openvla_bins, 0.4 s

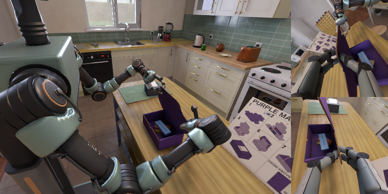R 199 127 655, -4 12 99, 97 -22 6, 0, tips 0 -8 145, 12 5 146, -12 8 146. L 91 -45 796, 57 66 -48, -72 69 10, 0, tips 0 8 145, 12 -10 147, -12 -4 146. Base. Camera 1473, 3 -85 -52

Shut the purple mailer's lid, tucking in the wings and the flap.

128 129 128 128 128 128 0 128 128 128 128 129 129 128 128 128 119 143 133 168 182 41 0 128 128 128 128 129 127 128 127 129 128 128 128
